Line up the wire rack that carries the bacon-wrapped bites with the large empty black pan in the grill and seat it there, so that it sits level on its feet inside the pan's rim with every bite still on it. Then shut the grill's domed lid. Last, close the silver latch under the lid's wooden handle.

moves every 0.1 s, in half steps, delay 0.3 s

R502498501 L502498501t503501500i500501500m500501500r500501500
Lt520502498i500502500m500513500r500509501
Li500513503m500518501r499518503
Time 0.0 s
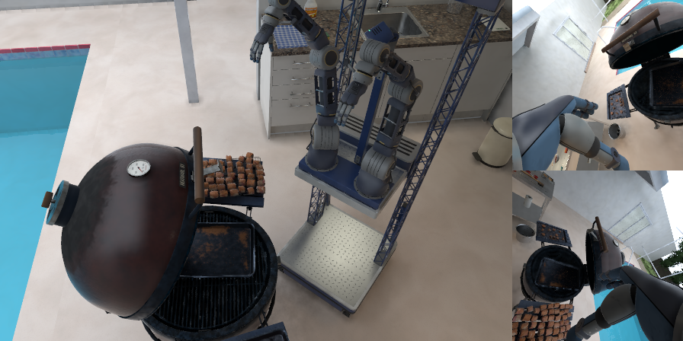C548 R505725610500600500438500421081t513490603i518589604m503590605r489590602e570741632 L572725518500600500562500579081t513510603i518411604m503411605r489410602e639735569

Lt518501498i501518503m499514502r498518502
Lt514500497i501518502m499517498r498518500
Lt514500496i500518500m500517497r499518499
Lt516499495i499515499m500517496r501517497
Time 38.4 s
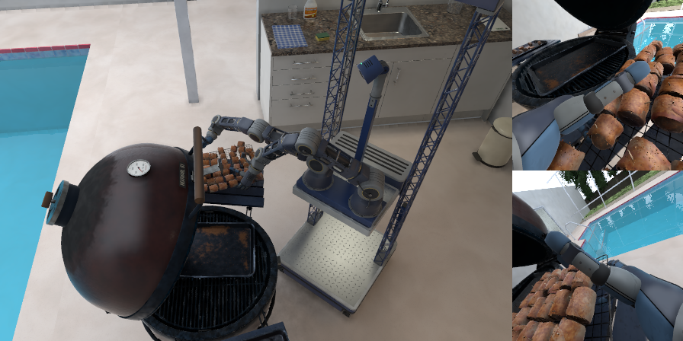C548 R425906649513525404405532496081t601510546i523620581m503593605r492547602e502860647 L476913601454582533526477594026t601490546i517444605m503459597r491466589e556814577

Lm501508499r500509488
Lm500508499r501507490
Lm500503501r502504492
Lm500498502r502501494
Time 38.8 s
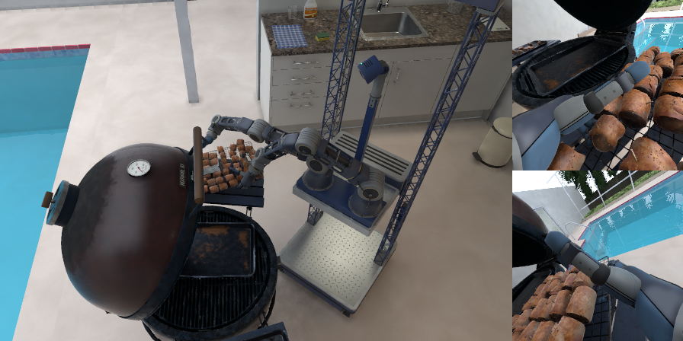C548 R425906649513525404405532496081t601510546i523620581m501594605r492547602e502860647 L476913601454582533526477594021t601490546i517447605m504466596r491472586e556814577

Rr500499500 Lm500493501r501498497
Lm500491501r501497498
Lm500491500r500498498
Rm505495501 Lm499492500r500501497
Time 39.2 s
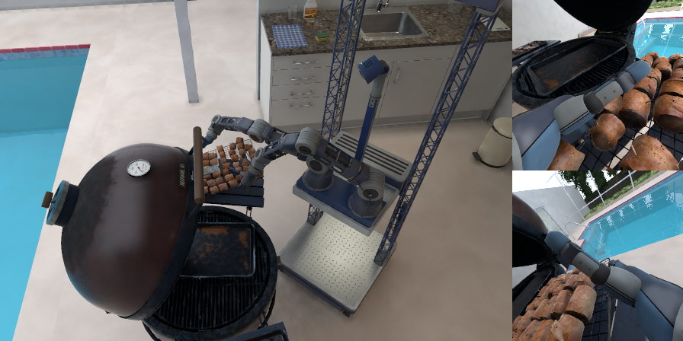C548 R425906649513525404405532496081t601510546i523620581m500594604r492546602e502860647 L476912601454582533526477594022t601490546i517445605m504465599r492470585e556814577

Lm499498498r500505495
Lm499505497r500509493
Rm505496501 Lm500508498r500509494
Lm501509499r499509493
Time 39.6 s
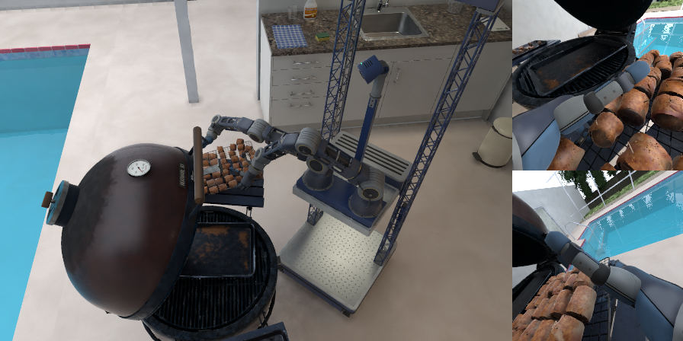C548 R425906649513525404405532496081t601510546i523620581m501594604r492546602e502860647 L476913601454582533526477594029t601490546i517442606m504455598r491466587e556814577

Lm502508500r499509492
Lm501508499r501508491
Lm501504499r502505492
Lm500500499r502500495
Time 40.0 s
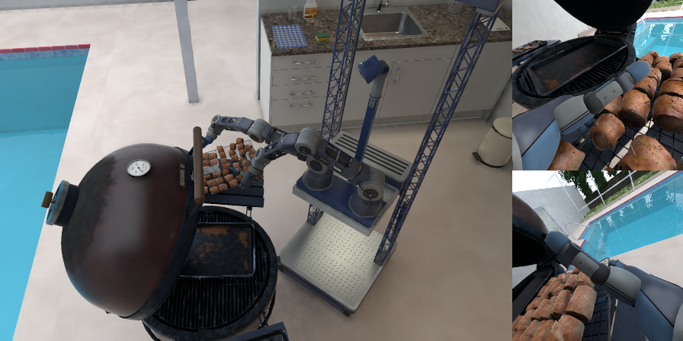C548 R425906649513525404405532496081t601510546i523620581m501594604r492546602e502860647 L476913601454582533526477594023t601490546i517445605m503463598r491472586e556814577

Lm500495499r501497498
Lm500491501r500495499
Lm500491500r500497498
Lm501493500r500500496
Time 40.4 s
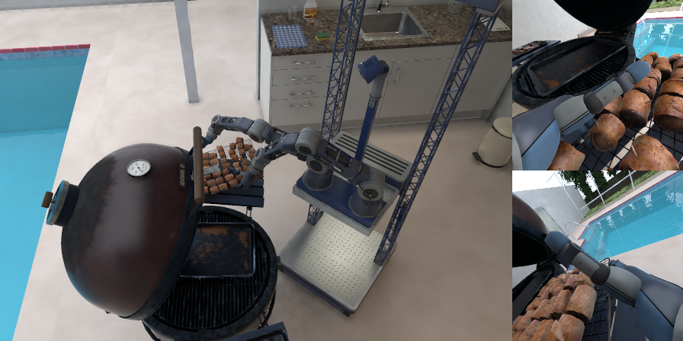C548 R425906649513525404405532496081t601510546i523620581m500594604r492546602e502860647 L476912601454582533526477594023t601490546i517444606m504464597r492470586e556814577

Lm501499499r500505494
Lm500507499r501509491
Lm500509500r500509493
Li500506499m500509500r499509493
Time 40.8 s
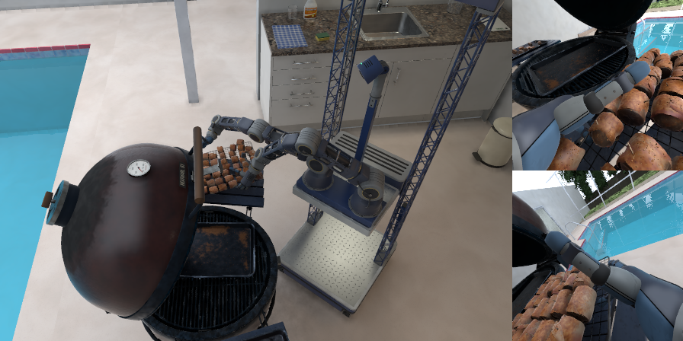C548 R425906649513525404405532496081t601510546i523620581m501594604r492546602e502860647 L476912601454582533526477594029t601490546i517442606m505455598r491465587e556814577

Lm500509499r499509493
Lm500510496r500509492
Rm505495502 Lm499508494r502507493
Lm500503495r502504493
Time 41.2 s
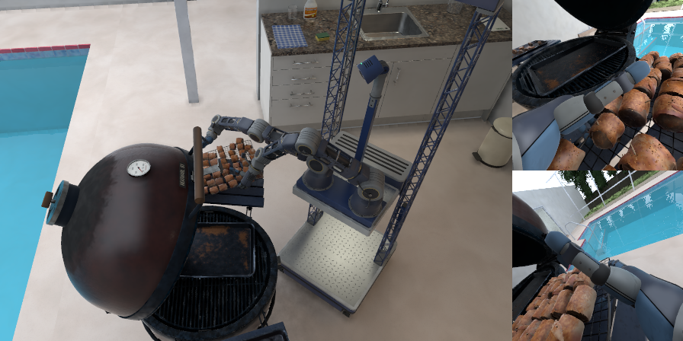C548 R425906649513525404405532496081t601510546i523620581m501594604r492546602e502860647 L476913601454582533526477594023t601490546i517446605m505463600r491471585e556814577

Rm505494502 Lm499495499r502500495
Lm499492501r501497498
Rm505493502 Lm498492500r500495499
Lm499491501r500497498
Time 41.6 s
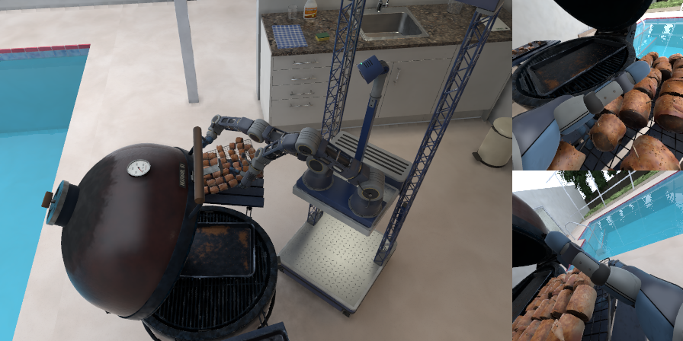C548 R425906649513525404405532496081t601510546i523620581m500595604r492546602e502860647 L476912601454582533526477594021t601490546i517446605m504467596r492472584e556814577

Rr500499500 Lm501495501r500500496
Lm501500502r500505494
Lm502508500r501509493
Lm501509500r500509495
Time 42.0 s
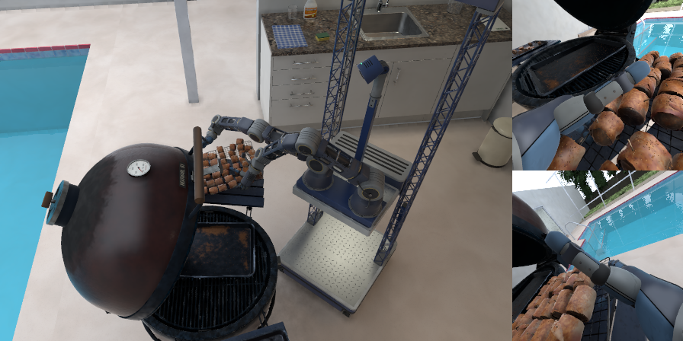C548 R425906649513525404405532496081t601510546i523620581m500594605r492546602e502860647 L476913601454582533526477594029t601490546i516441606m503456598r491465587e556814577

Rr501500500 Lm500509500r499509495
Lm499510497r499509494
Lm501510493r501508493
Rr500499499 Lm501506493r502507491
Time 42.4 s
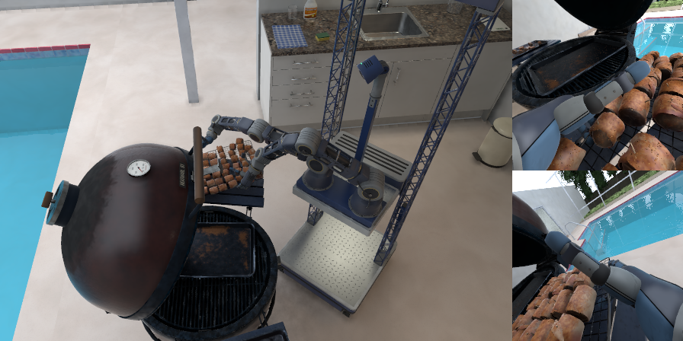C548 R425906649513525404405532496081t601510546i523620581m500594605r492546602e502860647 L476913601454582533526477594024t601490546i517444606m505462600r491470587e556814577

Rm505495501r500498499 Lm500499497r502503493
Lm499492501r502500496
Lm500492501r501496498
Lm500491500r500496499
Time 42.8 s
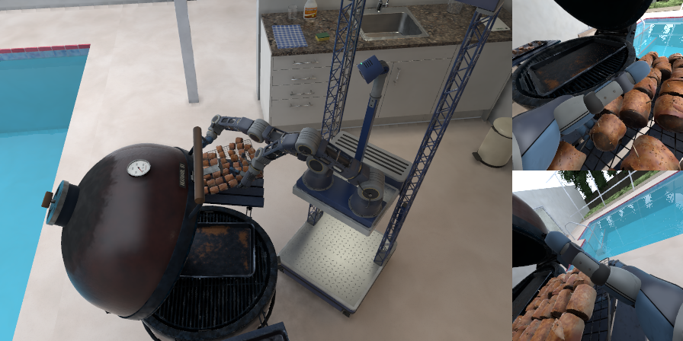C548 R425906649513525404405532496081t601510546i523620581m500594605r493547602e502860647 L476912601454582533526477594020t601490546i517447605m504467596r492473585e556814577

Lm501493500r500497497
Rm505496501 Lm501498501r500501496
Lm500505501r501506494
Lm500509500r501509494
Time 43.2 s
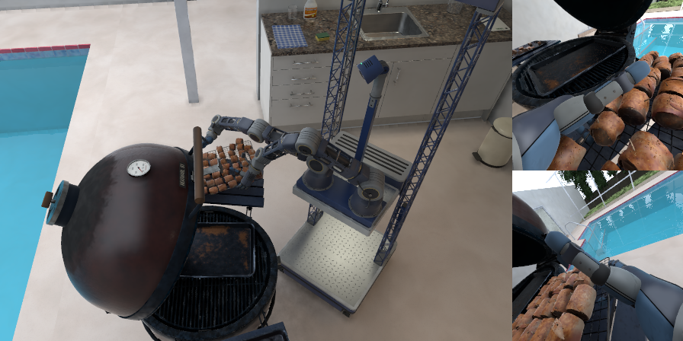C548 R425906649513525404405532496081t601510546i523620581m501593604r493547602e502860647 L476912601454582533526477594028t601490546i517442606m504457597r491466587e556814577

R504492500500500504500 Lm499509500r500509495
R509494500496502507500r500497499 L505490498494502504500m500509498r499509495
R513496500494504508500 L505490494492504507500m500510495r499509493
R520496501491506509500 L508490488490508506500m502508493r500508491
